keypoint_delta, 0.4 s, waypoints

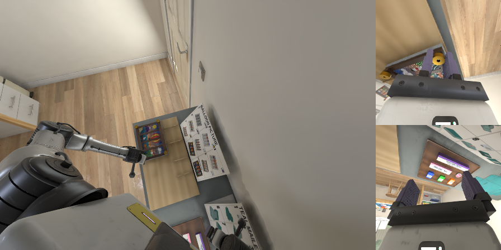R 127 719 -244, -17 98 -13, 79 6 -61, 94. L -304 919 114, 0 100 0, -95 0 30, 25. Base. Camera 1796, 0 93 36, 100 0 0

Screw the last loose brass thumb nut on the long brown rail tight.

R500500500 L500500501499500526501500474 B500500500
